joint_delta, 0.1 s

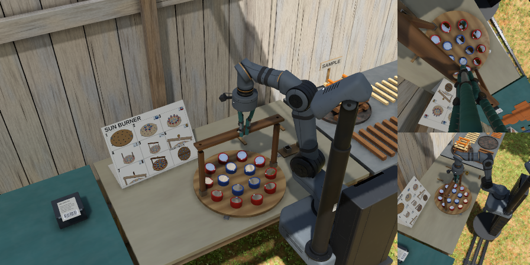R joints -1 -22 5 89 -33 103 82, 495 115 316, 2 0 -100, -100 3 -2, 14. Torso joints 748. Base. Camera -665 893 1409, 71 -35 -62, -47 -88 -4

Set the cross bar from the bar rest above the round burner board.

R498497482528508467521486 B500500500
